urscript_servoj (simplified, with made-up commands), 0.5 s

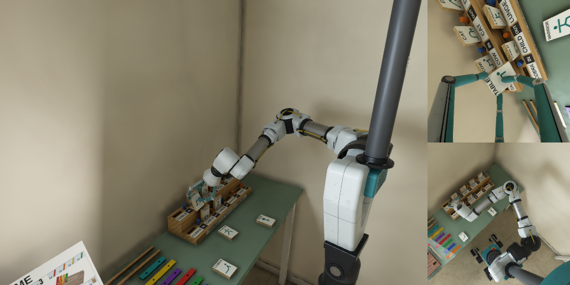R joints 96 21 -114 113 48 -70 -25, 640 39 177, 57 5 -82, -54 78 -33, 44, tips 0 -35 199, 12 7 195, -30 20 199. Torso joints 392. Base. Camera -147 762 847, 64 -68 -35, -73 -68 0
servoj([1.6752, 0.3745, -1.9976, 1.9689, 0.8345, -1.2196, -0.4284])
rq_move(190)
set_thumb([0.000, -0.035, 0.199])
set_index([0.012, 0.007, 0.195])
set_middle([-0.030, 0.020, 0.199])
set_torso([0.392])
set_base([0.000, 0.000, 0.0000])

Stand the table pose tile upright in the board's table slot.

servoj([1.5120, 0.2140, -2.1438, 1.7861, 0.2055, -1.2874, -0.1416])
rq_move(212)
set_thumb([0.000, -0.021, 0.196])
set_index([0.012, 0.006, 0.194])
set_middle([-0.018, 0.001, 0.195])
set_torso([0.391])
set_base([0.000, 0.000, -0.0001])
